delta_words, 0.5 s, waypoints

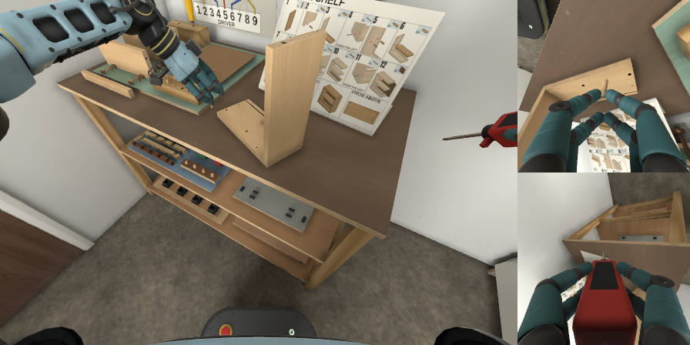R 401 198 235, 0 76 65, -64 49 -58, 29, tips 19 -22 129, 19 24 130, -19 26 130, -19 -25 130. L -116 302 497, 53 84 12, -22 0 98, 4, tips 18 9 131, 19 -11 132, -19 -6 130, -19 7 130. Base. Head 0 52. Camera 415, 0 79 62, 100 0 0

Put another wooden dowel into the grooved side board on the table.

R left 1 up 1 away 1 close 15t499536480i501448457m501446456r501553457 L right 59 down 14 near 19 ccw 15 close 4t500496499i500508498m500504499r500497499 B500500500 E499500
